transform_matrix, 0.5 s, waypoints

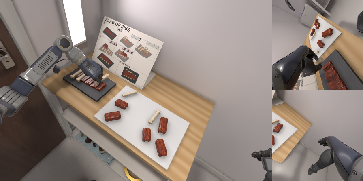R 445 -390 262, 0 0 -100, 100 0 0, 96, tips 15 -12 123, 21 106 124, 4 106 125, -13 107 122, -28 104 102. L 533 292 95, 38 -3 -93, -1 100 -4, 2, tips 15 -35 124, 16 -60 125, 6 -44 63, -10 -42 56, -22 -42 51. Base. Camera 155 -128 669, 59 29 -75, 56 -82 12
right matrix: 0.000 1.000 -0.002 0.445 1.000 0.000 0.003 -0.390 0.003 -0.002 -1.000 0.262; gripper: 0.096; thumb: 0.015 -0.012 0.123; index: 0.021 0.106 0.124; middle: 0.004 0.106 0.125; ring: -0.013 0.107 0.122; little: -0.028 0.104 0.102
left matrix: -0.927 -0.011 0.375 0.533 -0.025 0.999 -0.032 0.292 -0.375 -0.039 -0.926 0.095; gripper: 0.002; thumb: 0.015 -0.035 0.124; index: 0.016 -0.060 0.125; middle: 0.006 -0.044 0.063; ring: -0.010 -0.042 0.056; little: -0.022 -0.042 0.051
base: 0.000 0.000 0.000

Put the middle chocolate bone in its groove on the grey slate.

right matrix: 0.000 1.000 -0.002 0.445 1.000 0.000 0.003 -0.389 0.003 -0.002 -1.000 0.262
left matrix: -0.934 -0.011 0.357 0.528 -0.024 0.999 -0.030 0.386 -0.356 -0.036 -0.934 0.067; gripper: 0.000; thumb: 0.017 -0.055 0.117; index: 0.019 -0.040 0.118; little: -0.021 -0.041 0.052
